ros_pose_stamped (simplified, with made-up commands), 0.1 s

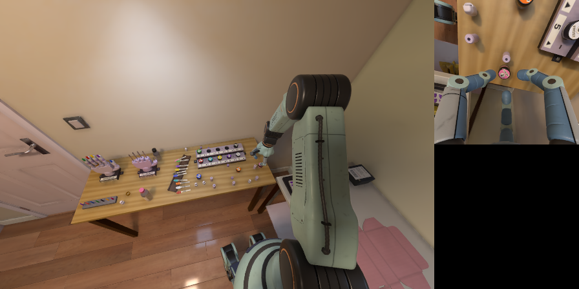R 435 -207 768, 0 0 -100, 94 -35 0, 42, tips 0 -29 146, 25 14 146, -25 14 147. Base. Camera 46 187 1506, 61 -19 -77, -30 -95 0
pose: {position: {x: 0.4348, y: -0.2075, z: 0.7679}, orientation: {x: -0.821, y: -0.571, z: -0.001, w: 0.001}}
gripper: {position: 0.0419}
thumb: {thumb_x: 0.0000, thumb_y: -0.0291, thumb_z: 0.1464}
index: {index_x: 0.0251, index_y: 0.0144, index_z: 0.1462}
middle: {middle_x: -0.0251, middle_y: 0.0142, middle_z: 0.1467}
base: {forward: 0.0000, left: 0.0000, turn_left: 0.000}

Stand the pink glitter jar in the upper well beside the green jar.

pose: {position: {x: 0.4286, y: -0.2172, z: 0.7619}, orientation: {x: -0.822, y: -0.570, z: 0.000, w: -0.001}}
index: {index_x: 0.0251, index_y: 0.0145, index_z: 0.1462}
middle: {middle_x: -0.0252, middle_y: 0.0142, middle_z: 0.1467}
base: {forward: -0.0002, left: -0.0001, turn_left: 0.000}
